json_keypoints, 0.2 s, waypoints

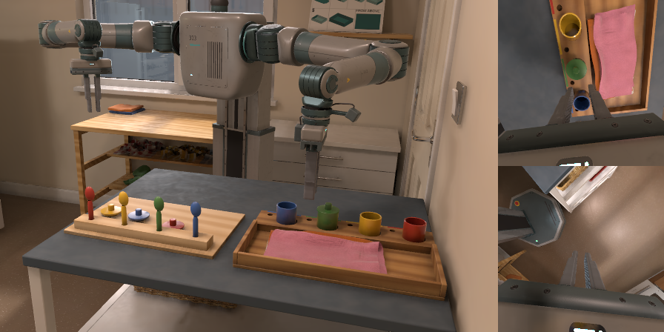R 416 -264 189, 1 0 -100, 87 -49 0, 16. L 498 614 113, 0 0 -100, 94 33 0, 36. Base. Camera 1456 1062 505, -80 -52 -30, -55 83 3
{"right": {"points": [415.0, -263.7, 308.6, 399.7, -254.7, 188.6, 431.6, -272.4, 188.7]}, "left": {"points": [498.5, 614.4, 232.9, 524.7, 623.1, 112.9, 472.2, 604.6, 113.0]}, "base": [0.0, 0.0, 0.000]}

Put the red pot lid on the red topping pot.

{"right": {"points": [415.2, -264.0, 308.7, 400.0, -254.8, 188.7, 431.8, -272.5, 188.8]}, "left": {"points": [529.5, 567.3, 235.5, 555.3, 576.1, 115.3, 502.9, 557.6, 115.6]}, "base": [0.1, 0.0, 0.000]}
